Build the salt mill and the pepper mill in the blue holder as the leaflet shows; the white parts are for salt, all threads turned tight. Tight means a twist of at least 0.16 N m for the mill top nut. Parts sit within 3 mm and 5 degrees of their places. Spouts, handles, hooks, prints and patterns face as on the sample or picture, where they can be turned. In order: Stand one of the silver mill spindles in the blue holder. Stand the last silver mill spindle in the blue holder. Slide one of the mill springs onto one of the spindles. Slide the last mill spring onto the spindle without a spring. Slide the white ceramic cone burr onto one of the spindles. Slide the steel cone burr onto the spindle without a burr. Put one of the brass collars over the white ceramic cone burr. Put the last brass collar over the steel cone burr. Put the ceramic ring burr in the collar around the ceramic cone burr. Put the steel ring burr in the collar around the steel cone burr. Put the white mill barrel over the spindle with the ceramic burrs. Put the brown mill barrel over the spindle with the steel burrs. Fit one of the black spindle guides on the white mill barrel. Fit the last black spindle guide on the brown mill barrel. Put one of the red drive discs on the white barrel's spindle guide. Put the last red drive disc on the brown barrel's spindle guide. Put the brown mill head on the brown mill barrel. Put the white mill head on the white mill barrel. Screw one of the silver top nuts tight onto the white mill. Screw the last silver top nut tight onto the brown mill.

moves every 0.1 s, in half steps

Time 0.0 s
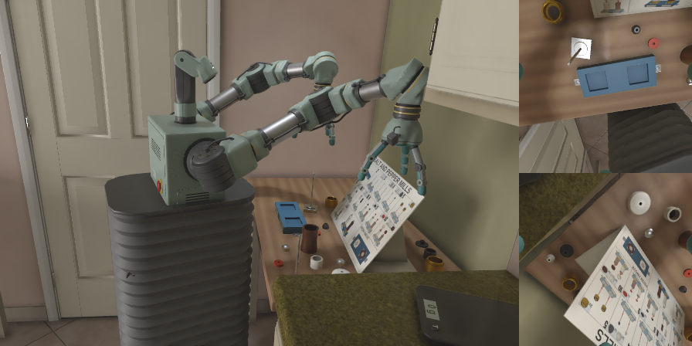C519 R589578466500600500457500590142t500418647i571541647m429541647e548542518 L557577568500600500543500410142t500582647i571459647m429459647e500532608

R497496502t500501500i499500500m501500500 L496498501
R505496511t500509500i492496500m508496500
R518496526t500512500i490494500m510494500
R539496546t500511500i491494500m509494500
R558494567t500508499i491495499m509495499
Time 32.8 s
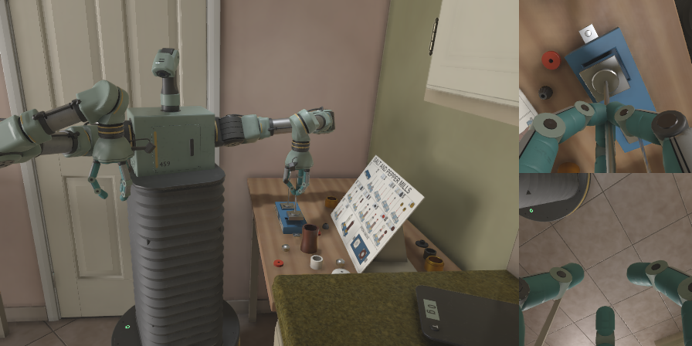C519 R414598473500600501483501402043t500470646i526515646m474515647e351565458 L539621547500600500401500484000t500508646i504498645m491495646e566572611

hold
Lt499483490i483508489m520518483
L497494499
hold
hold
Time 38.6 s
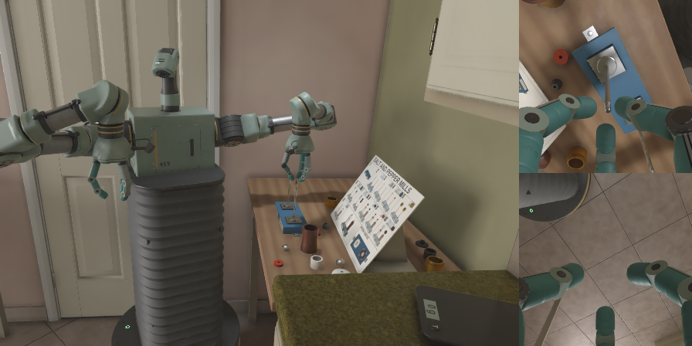C519 R414598473500600501483500402043t500470646i526515646m474515647e351565458 L539608546500600500401500489019t500518646i515491646m484491646e566567609

hold
Le504516488
hold
hold
hold
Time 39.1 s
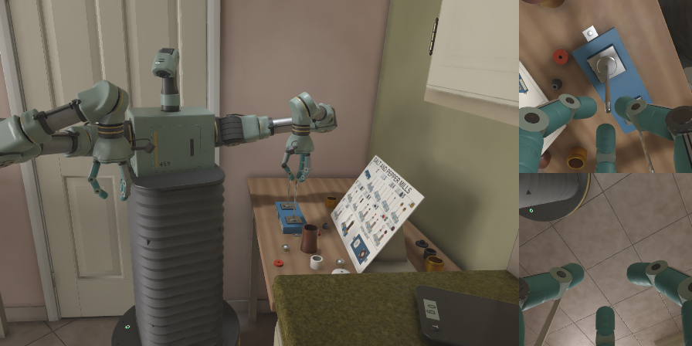C519 R414598473500600501483501402043t500470646i526515646m474515647e351565458 L539608546500600500401500489019t500518646i515491646m484491646e567569608

hold
hold
L506484508500498500500t500502500i502499500m498499500
L516474520500494500500
L542472544499484498500
L564480565499476498500
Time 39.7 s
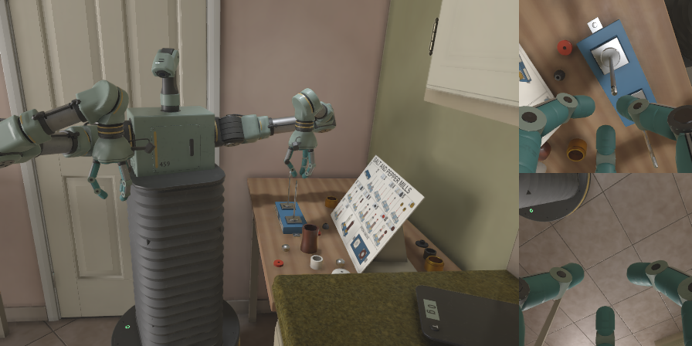C519 R414598472500600501483501402043t500470646i526515646m474515647e351565458 L543605550500600500401500484023t500520646i517490646m483490646e566569610

L584488583500470500500
L590494589500468500500
L575496575500472500500
L557498555500478500500
L540496538502486499500
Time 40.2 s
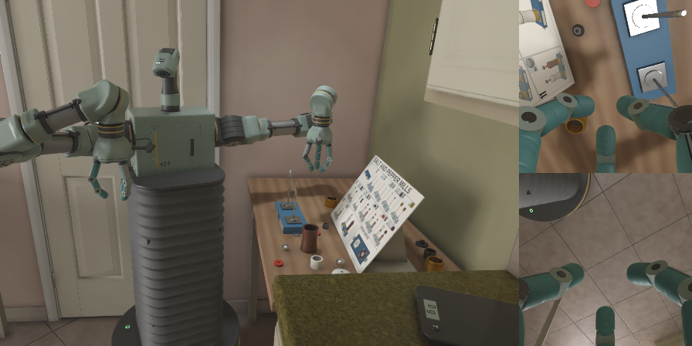C519 R414597473500600500483500402043t500470646i526515646m474515647e351565458 L558604565500600499406499466023t500520646i517490646m483490647e562578626

L533496531502488499500
L532494529502488499500
L534494532502488499500
L553492546502484499500
L576492562500478500500
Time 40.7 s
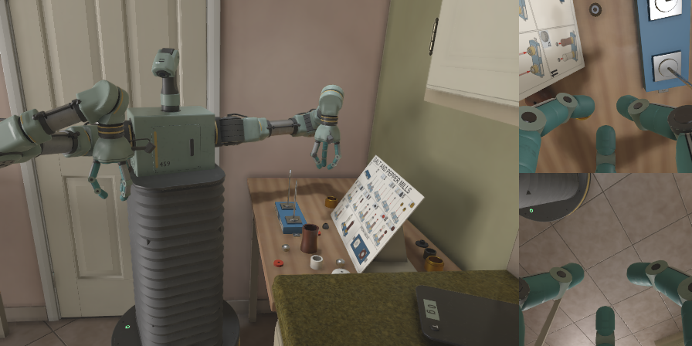C519 R414598473500600501483501402043t500470646i526515646m474515647e351565458 L567603572500600500410500457023t500520646i517490646m483490647e559579632

Re500500500 L597490572499472498500e474478547
L610492575499472498500e474468540
L617496573501474497500e480464528
L620504566502476499500e489466512
L622516558502480499500e499470496
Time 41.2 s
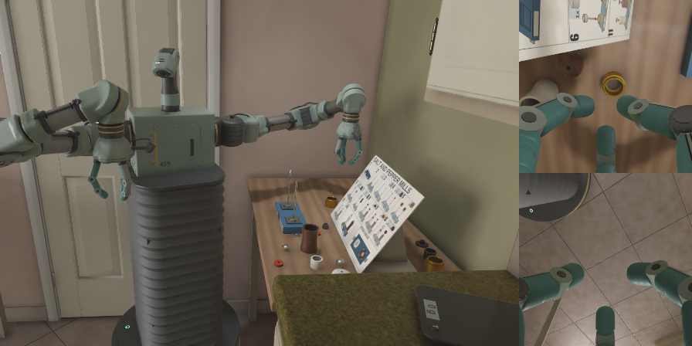C519 R414597473500600500483500402043t500470646i526515646m474515647e351565458 L590603586499600500419499441023t500520646i517490646m483490647e554573639

L622528548501484497500e513480477
L622544538
L617558527
L611574517499502498500
L602586508502506499500
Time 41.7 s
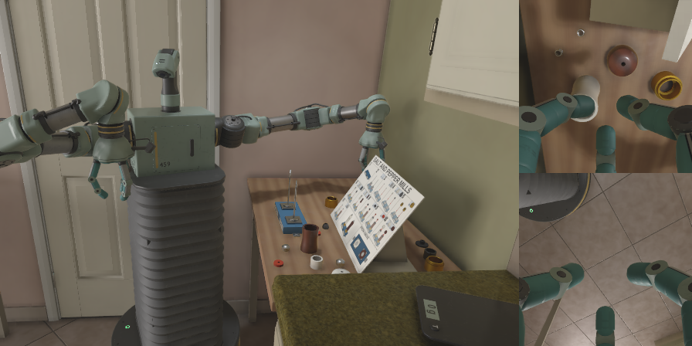C519 R414597473500600500483500402043t500470646i526515646m474515647e350565458 L615614593500600499422499437023t500520646i517490646m483490647e558573633

L591598498502508499500
L582606492502508499500
L569612487501508497500
L558614485501508497500
L541602486
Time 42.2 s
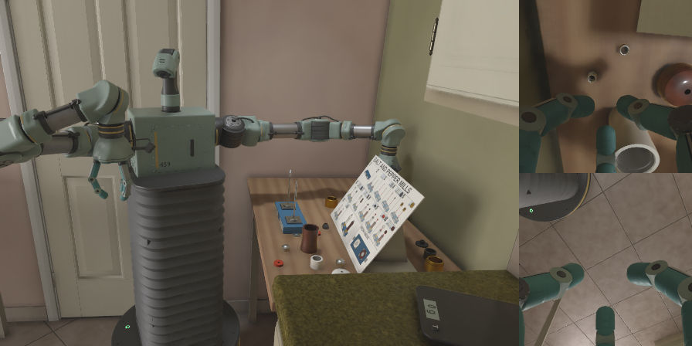C519 R414597473500600500483500402043t500470646i526515646m474515647e350565458 L631636591500600500419500441023t500520646i517490646m483490647e565582618

L525584490
L512554497
hold
hold
L497498499500502500500
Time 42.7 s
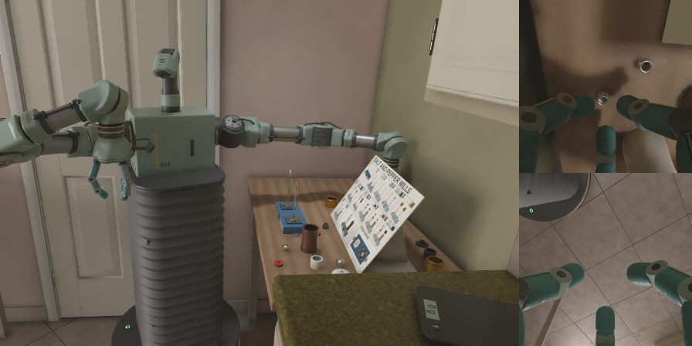C519 R414597473500600500483500402043t500470646i526515646m474515647e350565458 L633646591500600500419500442023t500520646i517490646m483490647e566586613

hold
hold
hold
hold
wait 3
L494496502
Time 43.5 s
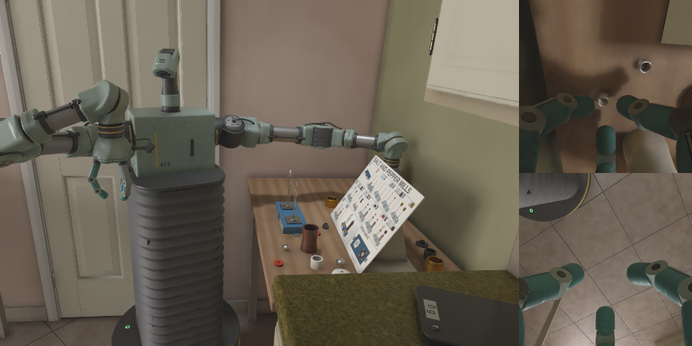C519 R414597473500600501483500402043t500470646i526515646m474515647e350565458 L633646590500600500418500442023t500520646i517490646m483490647e566587612

hold
hold
hold
hold
L496500498
L496504498
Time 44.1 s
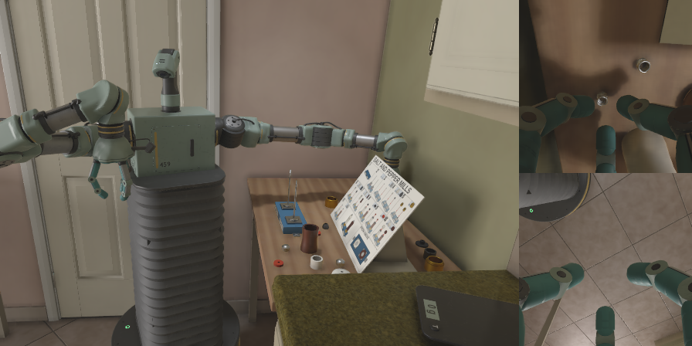C519 R414597473500600501483500402043t500470646i526515646m474515647e350565458 L633646590500600500418500442023t500520646i517490646m483490647e566586613

L495508496
L495508496
L496510498
L496510498
L496510501
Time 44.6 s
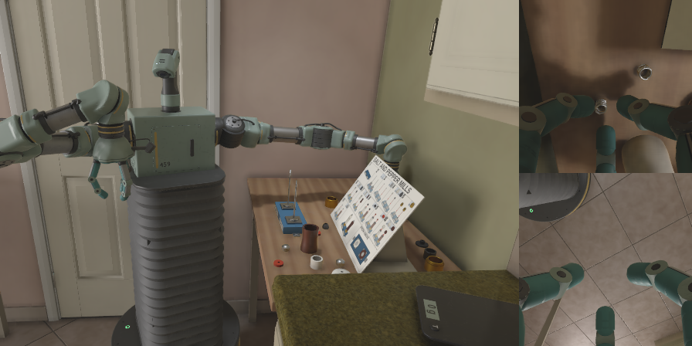C519 R414597473500600501483500402043t500470646i526515646m474515647e350565458 L633648589500600500418500442023t500520646i517490646m483490647e566587612

L496510501
L496510501
L496510501
L497510502
L497510502
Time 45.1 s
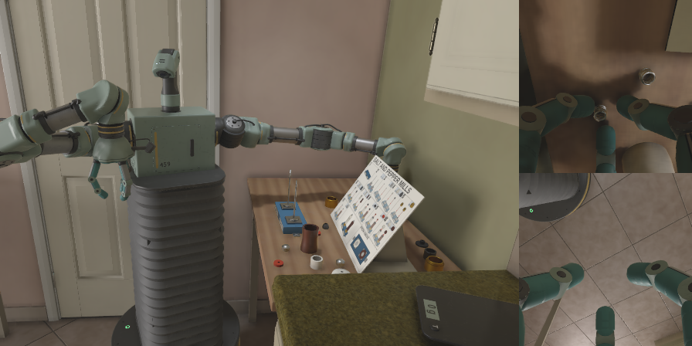C519 R414597473500600501483500402043t500470646i526515646m474515647e350565458 L633651590500600500418500442023t500520646i517490646m483490647e566588612

L497510502
L496510501
L496510501
L497510499
L497496499
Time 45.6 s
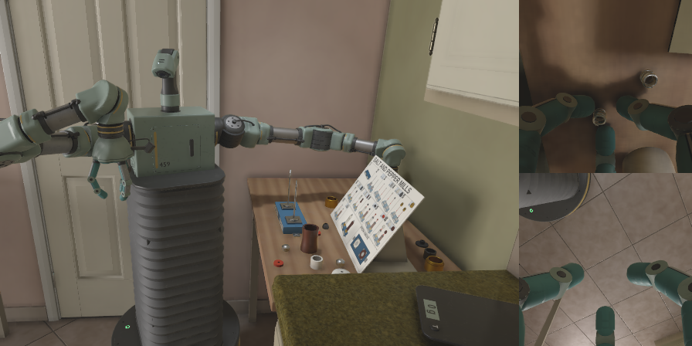C519 R413597473500600500483500402043t500470646i526515646m474515647e350565458 L633653590500600500418500442023t500519646i517490646m483490646e566589612

Li500500501
Lt500501501
hold
hold
Li501499500
